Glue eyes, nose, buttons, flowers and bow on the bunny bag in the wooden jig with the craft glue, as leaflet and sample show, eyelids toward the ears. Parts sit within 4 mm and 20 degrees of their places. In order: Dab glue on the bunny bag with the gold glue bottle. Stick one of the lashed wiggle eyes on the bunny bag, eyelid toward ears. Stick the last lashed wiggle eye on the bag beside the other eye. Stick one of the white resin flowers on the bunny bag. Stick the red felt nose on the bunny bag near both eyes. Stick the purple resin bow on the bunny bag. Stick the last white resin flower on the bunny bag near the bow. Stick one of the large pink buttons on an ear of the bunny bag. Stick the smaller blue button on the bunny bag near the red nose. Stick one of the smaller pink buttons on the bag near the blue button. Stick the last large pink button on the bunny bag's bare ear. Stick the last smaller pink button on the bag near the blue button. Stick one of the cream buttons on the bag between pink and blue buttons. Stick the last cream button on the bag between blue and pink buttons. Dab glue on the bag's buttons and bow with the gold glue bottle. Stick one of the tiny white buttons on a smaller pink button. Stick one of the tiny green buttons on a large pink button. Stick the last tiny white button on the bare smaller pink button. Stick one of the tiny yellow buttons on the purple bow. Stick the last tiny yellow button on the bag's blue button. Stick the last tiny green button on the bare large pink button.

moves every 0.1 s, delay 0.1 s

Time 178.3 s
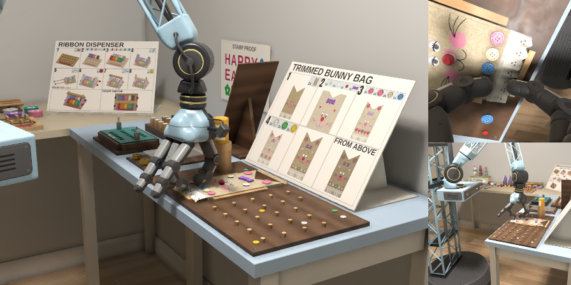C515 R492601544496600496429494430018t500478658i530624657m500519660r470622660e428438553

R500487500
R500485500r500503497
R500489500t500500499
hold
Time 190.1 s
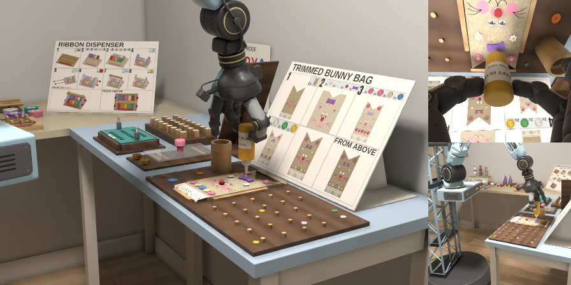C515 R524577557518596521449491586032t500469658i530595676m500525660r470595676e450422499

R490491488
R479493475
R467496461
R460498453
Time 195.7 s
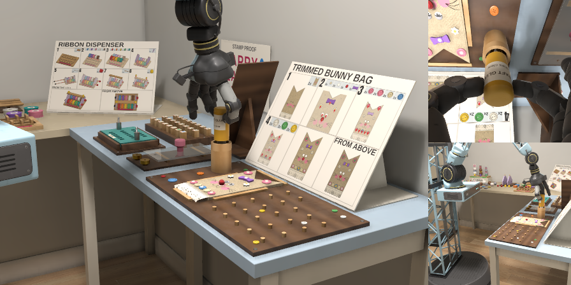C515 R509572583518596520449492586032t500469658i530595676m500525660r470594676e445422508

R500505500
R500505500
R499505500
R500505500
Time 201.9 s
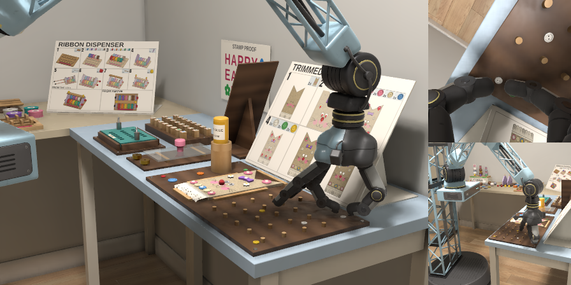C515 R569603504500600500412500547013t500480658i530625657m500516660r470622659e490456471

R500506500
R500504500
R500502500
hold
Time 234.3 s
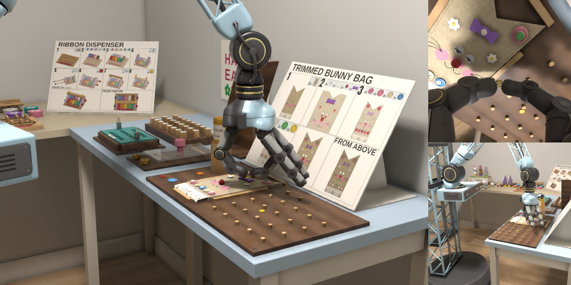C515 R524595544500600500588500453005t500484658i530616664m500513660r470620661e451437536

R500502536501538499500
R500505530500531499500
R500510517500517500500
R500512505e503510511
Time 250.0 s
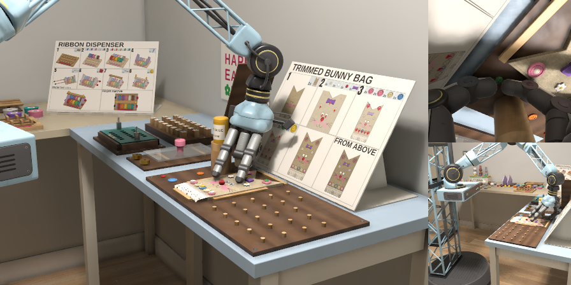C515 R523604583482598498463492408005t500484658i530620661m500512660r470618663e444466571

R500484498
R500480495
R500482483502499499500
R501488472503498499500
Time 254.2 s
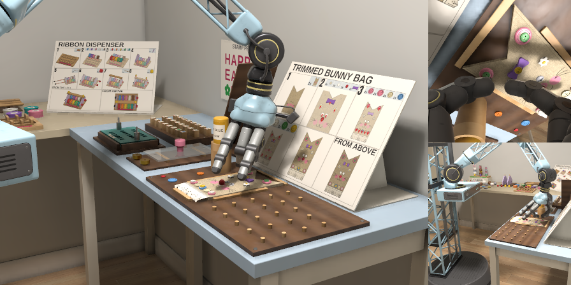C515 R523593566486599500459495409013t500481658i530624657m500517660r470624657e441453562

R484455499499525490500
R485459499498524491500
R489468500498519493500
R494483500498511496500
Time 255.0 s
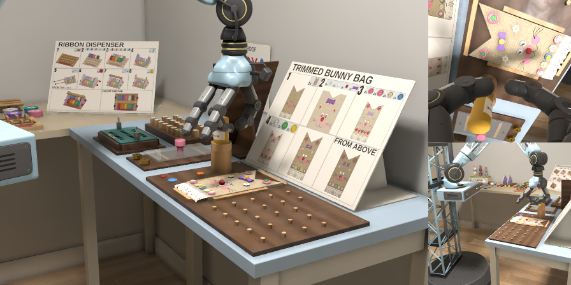C515 R517575565500600500429500430013t500481658i530624657m500517660r470624657e420441561

R500495500t500496500m500505500
R500491500t500492500m500508500
R500485500t500489500m500510500
R500483500t500488501m500511500
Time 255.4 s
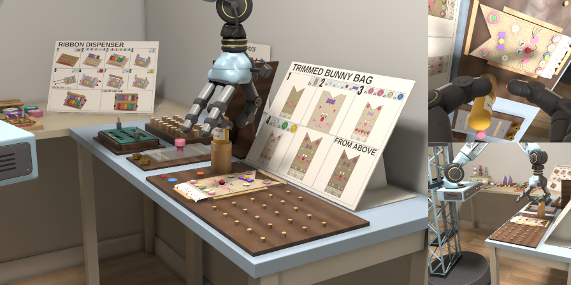C515 R517571565500600500429500430026t500475658i530624657m500524660r470624657e419440560

R500481500t500488501m500512501
R500481500t500488506m500512506
R500483500t500488511m500512511
R500486500t500489514m500510514
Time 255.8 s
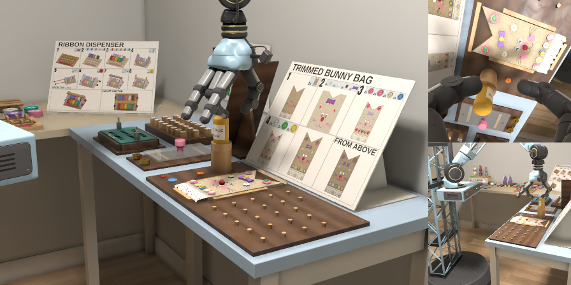C515 R517564565500600500429500430055t500461664i530624657m500539666r470624657e417436557

R500489500t500489512m500509511
R500491500t500490507m500510507
R500495500t500489503m500511503
Rt500489500m500512501
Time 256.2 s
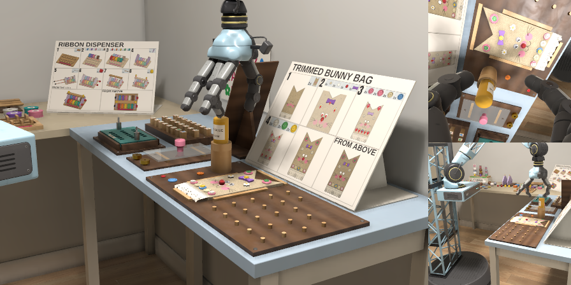C515 R517560565500600500429500430081t500447676i530624657m500552678r470624657e415435556

Rt500489500m500512500
Rt500488500m500512500
Rt500488500m500511500
Rt500487500m500511500
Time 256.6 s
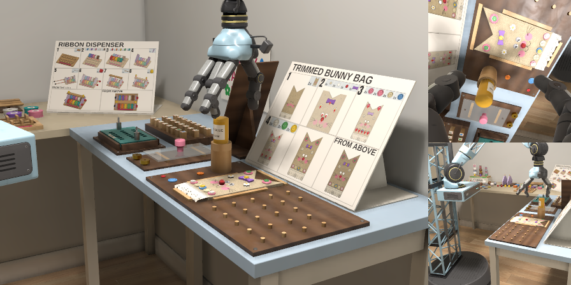C515 R517560565500600500429500430110t500433676i530624657m500566678r470624657e415435556

Rt500486500m500511500
Rt500487500m500512500
Rt500489500m500512500
Rt500491500m500511499
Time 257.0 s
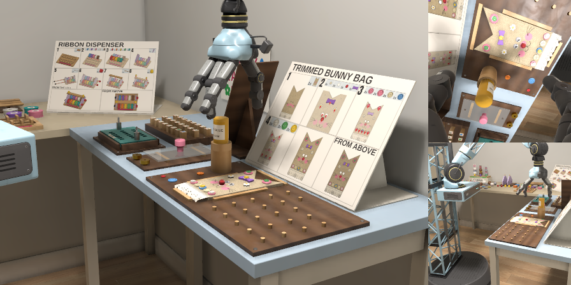C515 R517560565500600500429500430139t500418676i530624657m500581678r470624657e415435556

Rt500489500m500510500
Rm500506500
Rt500495499
hold
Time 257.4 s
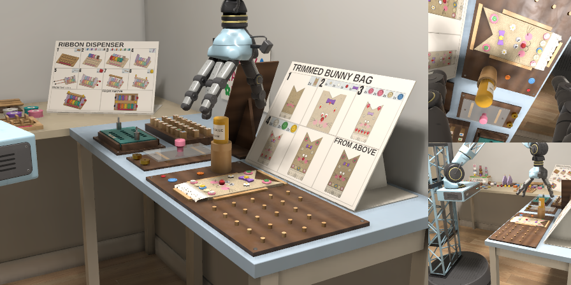C515 R517560565500600500429500430152t500408676i530624657m500591678r470624657e415435556

hold
hold
hold
hold
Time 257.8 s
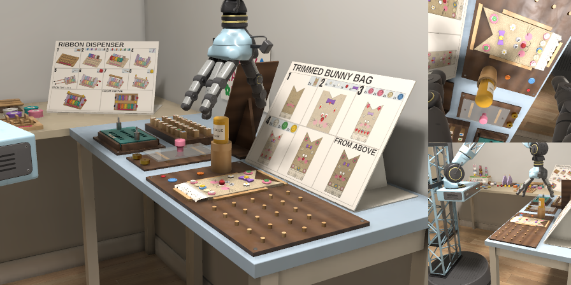C515 R517560565500600500429500430152t500408676i530624657m500591678r470624657e415435556

hold
hold
hold
hold
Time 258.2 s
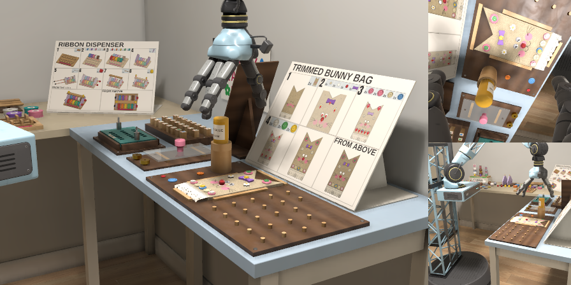C515 R517560565500600500429500430152t500407676i530624657m500591678r470624657e415435556

done
